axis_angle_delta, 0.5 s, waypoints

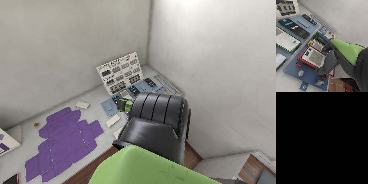R 246 -436 78, 0 0 -100, -54 -84 0, 62, tips 15 8 125, 24 85 125, 6 85 125, -10 43 56. Base. Head -68 53. Camera 78 -70 846, 23 -56 -79, -93 -37 0

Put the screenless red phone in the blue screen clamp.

position: 0.1 0.0 -2.8; rotation: -0.26 0.97 0.02 0.4; gripper: 4.7; thumb: 0.2 1.9 -0.2; index: -0.1 -1.1 -0.1; middle: 0.0 -0.9 -0.2; ring: 0.0 0.0 0.0
base: 0.0 0.0 0.0
head: 0.1 0.0
